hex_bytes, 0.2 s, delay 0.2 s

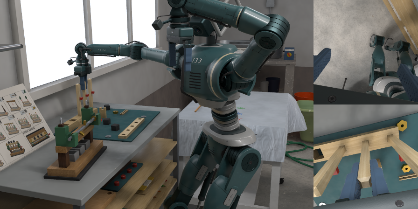R -403 428 1974, 1 100 0, 28 0 96, 16. L 71 194 1205, 0 100 0, -34 0 94, 110. Base. Camera 613, -1 26 97, 100 2 0

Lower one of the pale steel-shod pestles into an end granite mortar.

7F97FE6CE800800800EEC800800800800800800000800800800
